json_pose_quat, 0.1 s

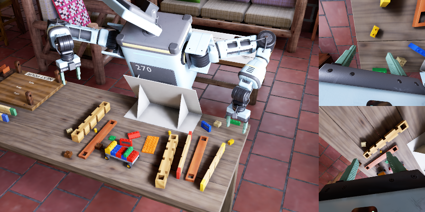R 386 -334 310, 1 -3 -100, -88 47 -2, 75. L 169 503 79, 1 0 -100, -25 -97 0, 82. Base. Camera 1618 726 1244, -74 -34 -58, -40 92 -2
{"right": {"position": [0.386, -0.334, 0.310], "rotation": [0.003, 0.517, -0.856, 0.013], "gripper": 0.075}, "left": {"position": [0.169, 0.503, 0.079], "rotation": [0.001, 0.992, -0.126, 0.003], "gripper": 0.082}, "base": [0.000, 0.000, 0.000]}

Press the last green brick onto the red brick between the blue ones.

{"right": {"position": [0.385, -0.336, 0.309]}, "left": {"position": [0.169, 0.503, 0.080], "rotation": [0.000, 0.992, -0.125, 0.004]}, "base": [-0.010, -0.013, 0.065]}
